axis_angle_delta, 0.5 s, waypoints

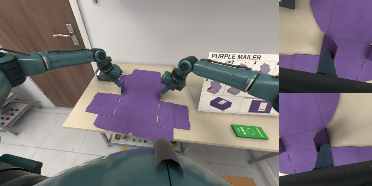R 564 -37 65, 14 34 -93, -2 -94 -34, 0. L 568 223 65, 14 -33 -93, -1 -94 34, 0. Base. Head 11 46. Camera 108 15 503, 68 13 -72, 19 -98 0

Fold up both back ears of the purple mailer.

right position: 0.1 5.5 -3.5; rotation: 0.87 -0.43 -0.26 0.1; gripper: 0.0
left position: -0.1 -5.6 -3.4; rotation: -0.84 -0.40 0.36 0.3
base: 0.0 0.0 0.0
head: -0.1 -0.2
